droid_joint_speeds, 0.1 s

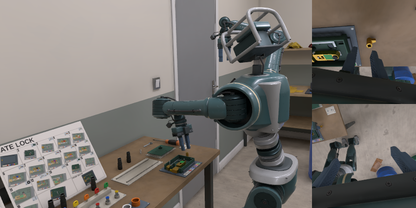R joints 6 139 21 90 -37 109 -163, 311 -359 504, 0 0 -100, 0 -100 0, 110. L joints 86 7 -104 83 100 -83 56, 397 -12 54, -24 8 -97, -30 -95 0, 29. Torso joints 438. Base. Camera -288 1181 595, 58 -79 -21, -81 -58 -5

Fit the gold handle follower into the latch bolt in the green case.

[0.00, 0.00, 0.00, 0.00, 0.00, 0.00, 0.00, 0.00, -0.02, -0.08, -0.01, -0.09, -0.01, -0.04, -0.12, 0.74, 0.000, 0.000, 0.000, 0.00]
